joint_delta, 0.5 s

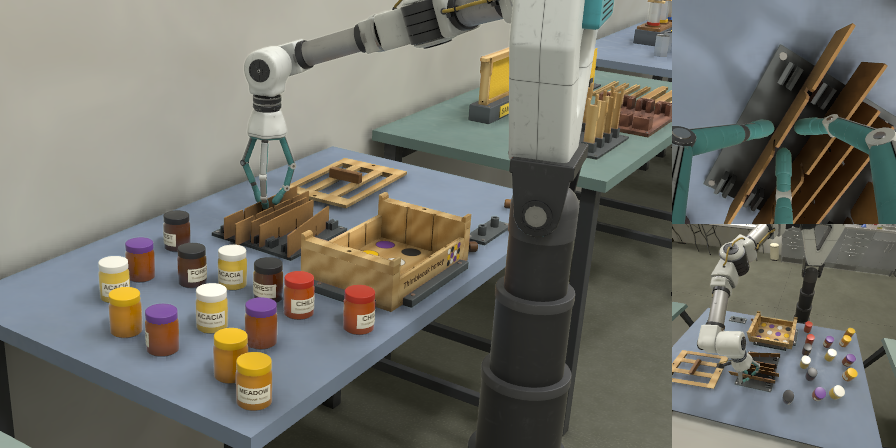R joints 69 38 -89 38 -91 69 11, 655 -389 53, 0 1 -100, -98 21 1, 24, tips 0 -18 199, 16 9 200, -16 9 200. Torso joints 481. Base. Camera -217 1395 800, 34 -86 -37, -92 -38 3

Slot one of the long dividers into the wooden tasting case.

R494494501488501493493493t500505500i495497500m505497500 B500500500
